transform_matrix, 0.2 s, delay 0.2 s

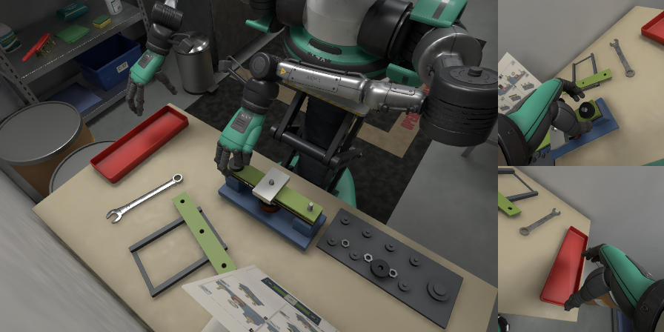R 404 -341 956, 0 2 -100, 98 -19 -1, 96, tips 15 -12 123, 21 106 124, 4 106 125, -13 107 122, -28 104 102. L 443 -24 969, -1 0 -100, -100 1 1, 52, tips 15 -13 125, 24 -80 125, 6 -81 126, -10 -40 66, -22 -39 60. Base. Camera 772 282 1542, -46 -38 -80, -60 80 -3
right matrix: 0.189 0.982 -0.002 0.404 0.982 -0.189 0.015 -0.341 0.015 -0.005 -1.000 0.956; gripper: 0.096; thumb: 0.015 -0.012 0.123; index: 0.021 0.106 0.124; middle: 0.004 0.106 0.125; ring: -0.013 0.107 0.122; little: -0.028 0.104 0.102
left matrix: -0.014 -1.000 -0.007 0.443 -1.000 0.014 0.004 -0.024 -0.004 0.007 -1.000 0.969; gripper: 0.052; thumb: 0.015 -0.013 0.125; index: 0.024 -0.080 0.125; middle: 0.006 -0.081 0.126; ring: -0.010 -0.040 0.066; little: -0.022 -0.039 0.060
base: 0.000 0.000 0.000

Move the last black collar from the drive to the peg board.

left matrix: -0.014 -1.000 -0.006 0.444 -1.000 0.013 0.003 -0.024 -0.003 0.006 -1.000 0.957
